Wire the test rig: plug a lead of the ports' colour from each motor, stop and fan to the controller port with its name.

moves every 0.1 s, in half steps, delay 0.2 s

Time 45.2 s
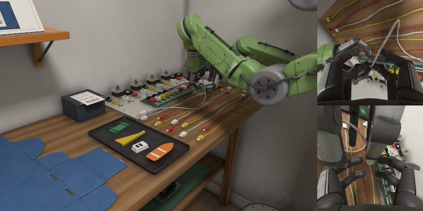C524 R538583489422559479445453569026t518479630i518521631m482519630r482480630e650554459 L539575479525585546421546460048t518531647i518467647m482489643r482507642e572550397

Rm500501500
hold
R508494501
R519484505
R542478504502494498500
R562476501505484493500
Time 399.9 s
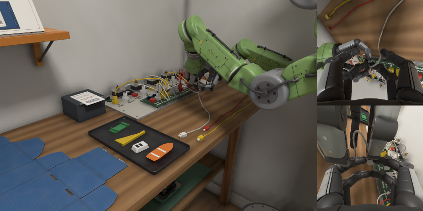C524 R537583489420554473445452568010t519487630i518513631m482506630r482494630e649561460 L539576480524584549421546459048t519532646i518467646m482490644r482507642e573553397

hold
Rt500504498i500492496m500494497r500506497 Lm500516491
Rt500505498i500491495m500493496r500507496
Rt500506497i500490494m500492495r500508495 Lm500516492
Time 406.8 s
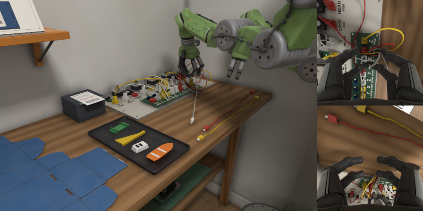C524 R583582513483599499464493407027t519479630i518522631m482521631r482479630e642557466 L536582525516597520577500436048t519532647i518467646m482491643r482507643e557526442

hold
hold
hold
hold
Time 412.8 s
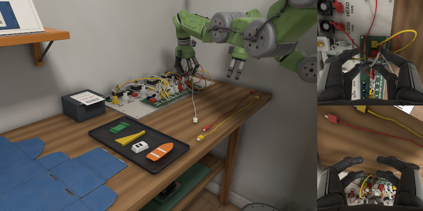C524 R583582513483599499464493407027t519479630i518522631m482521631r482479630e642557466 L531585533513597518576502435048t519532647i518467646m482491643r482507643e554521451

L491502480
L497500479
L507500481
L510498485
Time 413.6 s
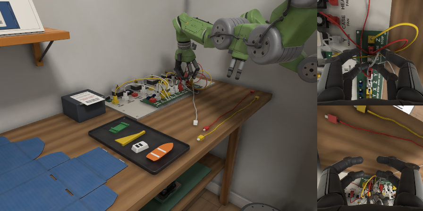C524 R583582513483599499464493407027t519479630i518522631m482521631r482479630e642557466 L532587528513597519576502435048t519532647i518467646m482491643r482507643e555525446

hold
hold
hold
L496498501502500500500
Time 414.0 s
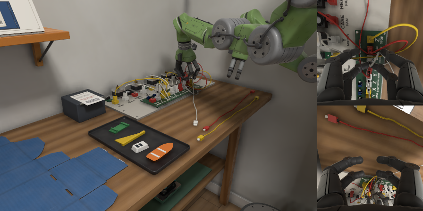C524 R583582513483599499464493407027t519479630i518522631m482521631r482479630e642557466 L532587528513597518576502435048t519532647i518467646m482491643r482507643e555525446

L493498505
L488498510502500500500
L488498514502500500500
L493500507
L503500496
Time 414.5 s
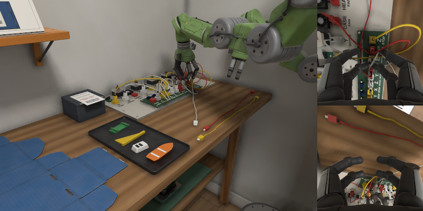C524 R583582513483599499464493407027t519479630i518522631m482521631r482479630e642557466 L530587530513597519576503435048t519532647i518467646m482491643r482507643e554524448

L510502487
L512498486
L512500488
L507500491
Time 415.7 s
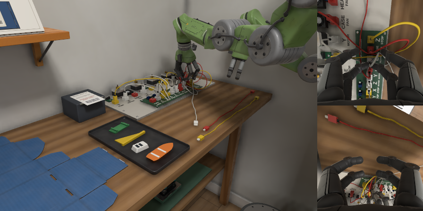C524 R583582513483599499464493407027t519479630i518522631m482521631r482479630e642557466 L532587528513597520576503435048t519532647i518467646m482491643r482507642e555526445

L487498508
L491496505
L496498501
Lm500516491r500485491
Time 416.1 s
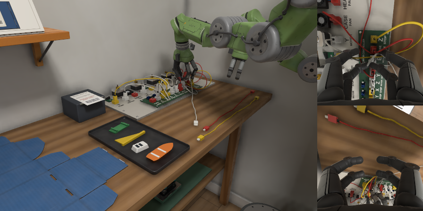C524 R583582513483599499464493407027t519479630i518522631m482521631r482479630e642557466 L529587530513597519576503435048t519532647i518467646m482492643r482504641e553524448

hold
hold
L505500495m500517490
L507500491
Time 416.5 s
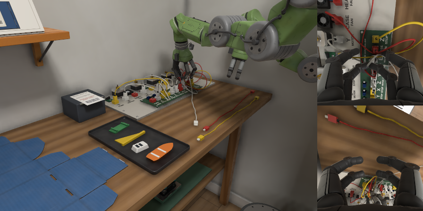C524 R583582513483599499464493407027t519479630i518522631m482521631r482479630e642557466 L529587531513597519576503435048t519532647i518467646m482492643r482504641e553524448

L512500488500502500500
L516502486
L515504484
L511504481
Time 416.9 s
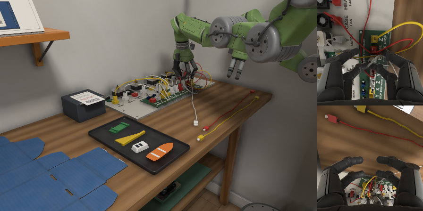C524 R583582513483599499464493407027t519479630i518522631m482521631r482479630e642557466 L530586530513597520575503434048t519532647i518467646m482492642r482504640e554524447

L509504481
L506504485m500516491
L503502496
L499502506
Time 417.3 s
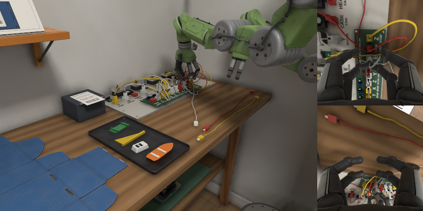C524 R583582513483599499464493407027t519479630i518522631m482521631r482479630e642557466 L532587526513597520575503434048t519532647i518467646m482493642r482504641e556527443

L500500510
L501502508
L501502504
hold
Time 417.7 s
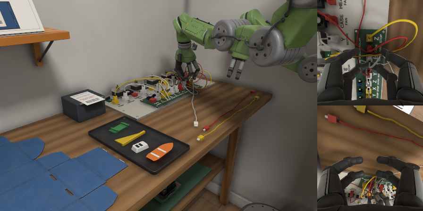C524 R583582513483599499464493407027t519479630i518522631m482521631r482479630e642557466 L532586528513597519575503434048t519532647i518467646m482493642r482504641e555525445

hold
hold
hold
Lm500489501r500513505
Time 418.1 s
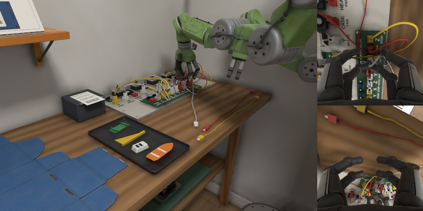C524 R583582513483599499464493407027t519479630i518522631m482521631r482479630e642557466 L532586528513597519575503434048t519532647i518467646m482493642r482504641e555525446

Lm500487501r500520507
Lm500487502
Lm500495503r500505502
Lm500503503r500494500
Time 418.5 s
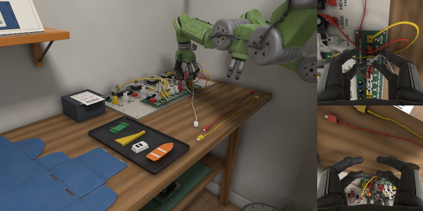C524 R583582513483599499464493407027t519479630i518522631m482521631r482479630e642557466 L532587528513597519575503434048t519532647i518467646m482483643r482520647e555526445

Lm500505502r500491499
Lm500505501r500493499
Lm500505501
Lm500506501
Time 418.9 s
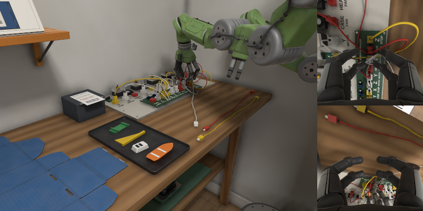C524 R583582513483599499464493407027t519479630i518522631m482521631r482479630e642557466 L532587528513597519575503434048t519532647i518467646m482485646r482514646e555526445

Lm500507501
Lm500505501r500499500
Lm500502501
Lm500496500
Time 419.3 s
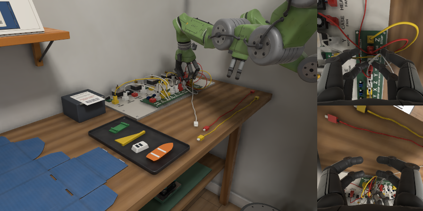C524 R583582513483599499464493407027t519479630i518522631m482521631r482479630e642557466 L532587528513597519575503434048t519532647i518467646m482492647r482512646e555525445

Lm500491499
Lm500490499r500503500
Lm500488500
Lm500495501
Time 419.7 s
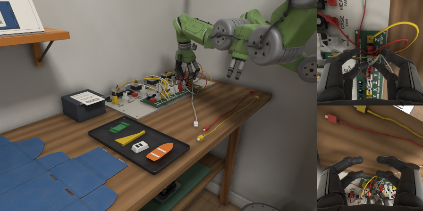C524 R583582513483599499464493407027t519479630i518522631m482521631r482479630e642557466 L532587528513597519575503434048t519532647i518467646m482485646r482512646e555526445

Lm500499501
Lm500502500
Lm500502500
hold
hold
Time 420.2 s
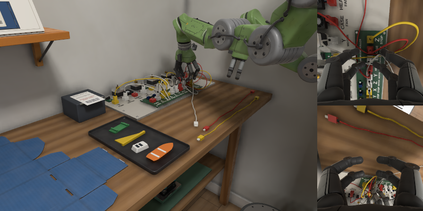C524 R583582513483599499464493407027t519479630i518522631m482521631r482479630e642557466 L532587528513597519575503434048t519532647i518467646m482482647r482515646e555526445

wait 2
L504498503
L507498509
hold
L502496502
hold
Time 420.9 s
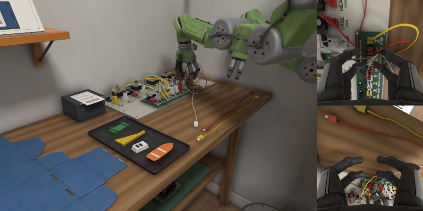C524 R583582513483599499464493407027t519479630i518522631m482521631r482479630e642557466 L533587530513597519575503434048t519532647i518467646m482482647r482515646e555525447

hold
L500498498
L502498500
hold
hold
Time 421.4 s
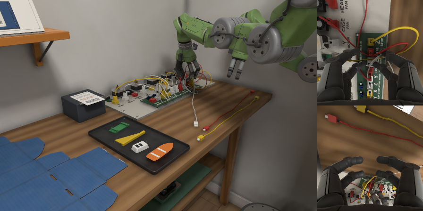C524 R583582513483599499464493407027t519479630i518522631m482521631r482479630e642557466 L533587530513597519575503434048t519532647i518467646m482482647r482515646e555525447

hold
Lm500518493r500481491
Lm500519492
L500500498m500518492r500483491
Lm500518490r500482489
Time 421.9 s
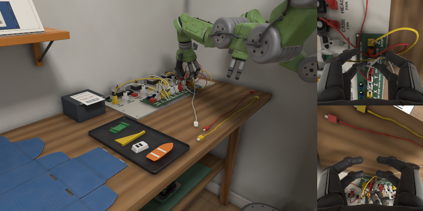C524 R583582513483599499464493407027t519479630i518522631m482521631r482479630e642557466 L533587530513597519575503434048t519532647i518467646m482490644r482507643e555525447

L500498498r500482490
hold
Lm500518491
hold
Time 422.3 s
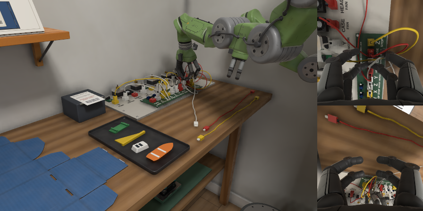C524 R583582513483599499464493407027t519479630i518522631m482521631r482479630e642557466 L533587530513597519575503434048t519532647i518467646m482490644r482507643e555525447

hold
L499498496506500499500
L499496492512502498500
L500498488516502498500
L500498490517502496500
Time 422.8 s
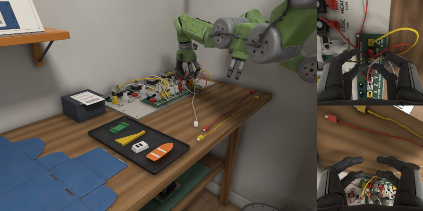C524 R583582513483599499464493407027t519479630i518522631m482521631r482479630e642557466 L533587530514597522575504434048t519532647i518467646m482490644r482507643e555527445

L499498492513502496500
L499498494509502497500
L501500496
L500502498502500500500
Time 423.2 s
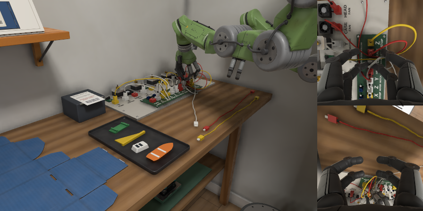C524 R583582513483599499464493407027t519479630i518522631m482521631r482479630e642557466 L533586529517594531574509434048t519532647i518467646m482490644r482507643e556531439

hold
hold
hold
L500512498
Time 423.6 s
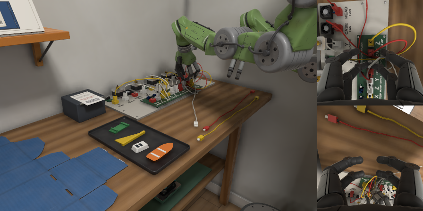C524 R583582513483599499464493407027t519479630i518522631m482521631r482479630e642557466 L533586529517593533574510434048t519532647i518467646m482490644r482507643e556531439

L503522496
L507528495
L507530495
L507530495
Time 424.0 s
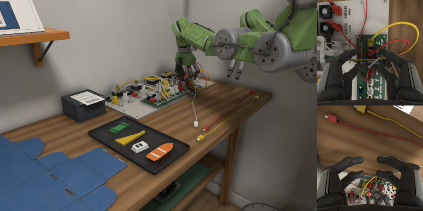C524 R583582513483599499464493407027t519479630i518522631m482521631r482479630e642557466 L533588529516593533574510434048t519532647i518467646m482490644r482507642e556532439

L507532495498500498500
L507532495
hold
hold
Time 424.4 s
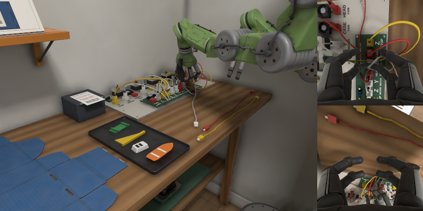C524 R583582512483599499464493407027t519479630i518522631m482521631r482479630e642557466 L533589529515593533574511434048t519532647i518467646m482489643r482506641e557533439

L503518496
L500506498
L500500498
L500496498
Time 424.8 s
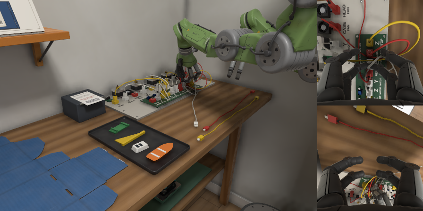C524 R583582513483599499464493407027t519479630i518522631m482521631r482479630e642557466 L533589529516593532574511434048t519532647i518467646m482489643r482506641e557532439

hold
hold
Lr500482490
hold
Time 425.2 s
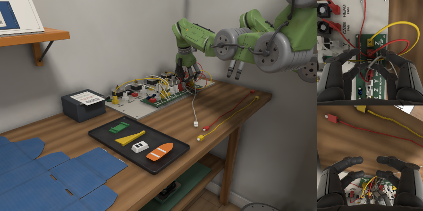C524 R583582513483599499464493407027t519479630i518522631m482521631r482479630e642557466 L533589529517593532574510434048t519532647i518467646m482490643r482506642e556532439

L502498498t500499495i500498488m500486490r500516491
L502496498t500508495i500492496m500461493r500545494
L502490498t500515501i500486503m500449498r500557499
L503484494t500514504i500487507m500470507r500533507
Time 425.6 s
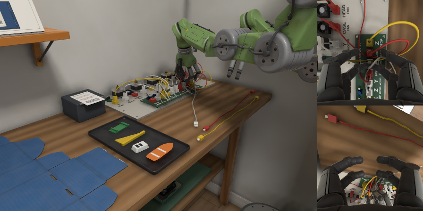C524 R583582513483599499464493407027t519479630i518522631m482521631r482479630e642557466 L533588529517593532574510434051t519533643i518466639m482478637r482520637e556532439

L500470488498500502500m500493507r500506507
L497452479493500505500m500506506r500493506e503488496
L491438466488500510500r500493503
L487428455484500514500
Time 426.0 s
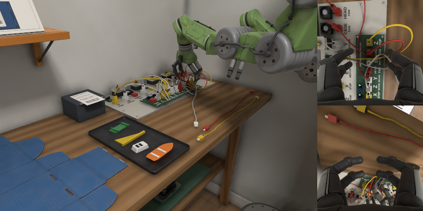C524 R583582513483599499464493407027t519479630i518522631m482521631r482479630e642557466 L533582527515594531574510434078t519547647i518453646m482449645r482551645e557530438

L483422451481500515500
L484420449479500515500m500501500
L485424455482500513500
L489432464486500510500
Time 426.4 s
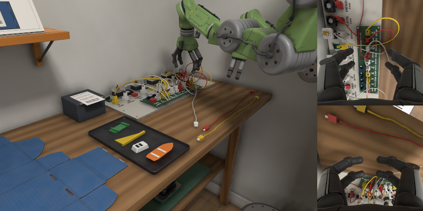C524 R583582513483599499464493407027t519479630i518522631m482521631r482479630e642557466 L529567517505598519573510432078t519547647i518453646m482452647r482548646e558523436

L495452477
L500474490
L501494496498500502500
hold
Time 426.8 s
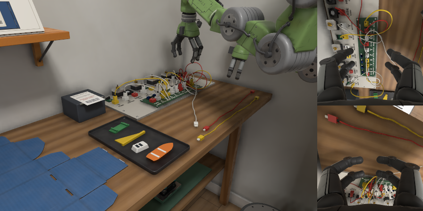C524 R583582513483599499464493407027t519479630i518522631m482521631r482479630e642557466 L528557512501599514573509432078t519547647i518453646m482453647r482548646e559516436

hold
L495496477503500505500t500496498i500506497m500506497r500494497
L489494454509500509500t500491492i500512489m500511489r500488489
L481492428512500514500t500489488i500513485m500513485r500486485
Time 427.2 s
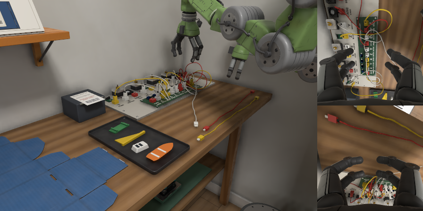C524 R583582513483599499464493407027t519479630i518522631m482521631r482479630e642557466 L528557512500599513573509432078t519547647i518453646m482453646r482547646e559516436

L475494413514498516500t500488487i500511488m500511488r500488488
L474504407508492515500t500490491i500510494m500511494r500489494
L478518408498486510500i500510498m500510498r500490498
L483534414489480504500t500497499i500505500m500506500r500495500
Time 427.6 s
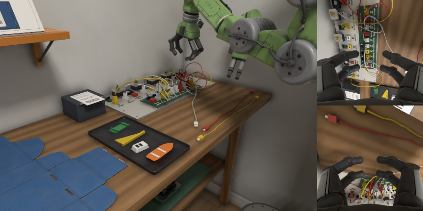C524 R583582512483599499464493407027t519479630i518522631m482521631r482479630e642557466 L522556495488597522572524435043t519530632i518471631m482471631r482529631e564526418

L488544419484474500500t500496500i500505500m500505500r500495500
L492550422480470497500t500495500i500504500m500504500
L496552420479468495500i500501500m500501500r500499500
L500550421477468494500t500493498i500507497m500508497r500493497
